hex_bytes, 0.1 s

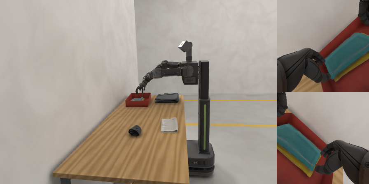R 19 530 2447, -3 100 0, -99 -3 16, 35, tips 12 16 104, 18 63 105, 3 63 105, -11 64 102, -24 66 92. L -12 529 2259, -3 100 0, 99 3 -16, 36, tips 12 -15 105, 18 -64 105, 3 -64 105, -11 -64 102, -23 -65 92. Base. Camera 676, -1 22 98, 100 6 0

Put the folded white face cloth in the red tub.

8008008008008008008F58008008008008008008008008008008008008008008008008008008008008008E4800800800800800800800800800800800800800800800800800800
